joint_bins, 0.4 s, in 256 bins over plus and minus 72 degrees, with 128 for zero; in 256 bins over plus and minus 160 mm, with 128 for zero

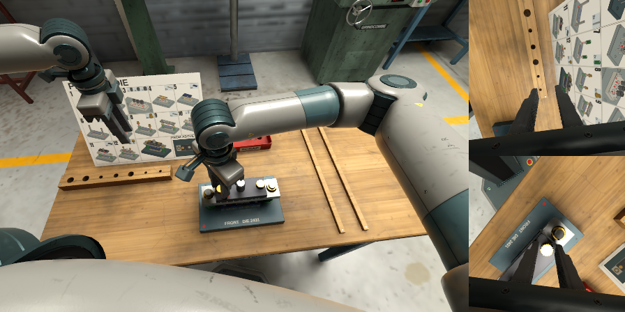R joints 78 1 -93 118 -102 93 155, 367 105 142, -1 0 -100, 62 79 0, 33. L joints 109 74 -115 127 90 -81 -19, 449 401 208, 0 0 -100, 95 31 0, 34. Torso joints 849. Base. Head 12 56. Camera 125 18 682, 55 11 -83, 20 -98 0

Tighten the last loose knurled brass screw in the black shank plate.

133 128 131 130 133 129 116 65 128 128 128 128 128 128 128 67 128 128 128 128 128 128
